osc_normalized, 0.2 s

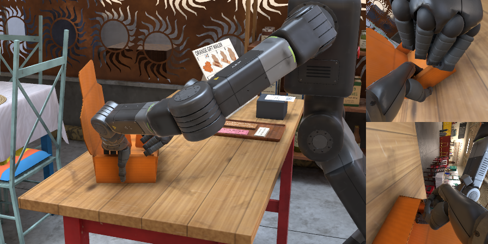R 432 188 86, 70 10 -71, -13 99 1, 0, tips 18 41 106, 19 50 107, 7 45 63, -10 43 56, -22 42 51. L 487 213 21, 0 0 -100, -29 96 0, 11, tips 15 -35 123, 20 -61 125, 4 -61 125, -13 -60 122, -27 -60 109. Base. Camera -70 1402 574, 29 -91 -29, -95 -31 0

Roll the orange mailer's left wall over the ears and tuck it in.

[-0.004, 0.001, -0.013, 0.000, 0.000, 0.000, 1.00, 0.000, 0.000, 0.000, 0.000, 0.000, 0.000, 0.000, 0.000, 0.000, 0.000, 0.000, 0.000, 0.000, 0.000, 0.000, -0.003, 0.003, 0.003, 0.000, 0.000, 0.000, 0.77, 0.000, 0.000, 0.000, 0.000, 0.000, 0.000, 0.000, 0.000, 0.000, 0.000, 0.000, 0.000, 0.000, 0.000, 0.000, 0.000, 0.000, 0.000]
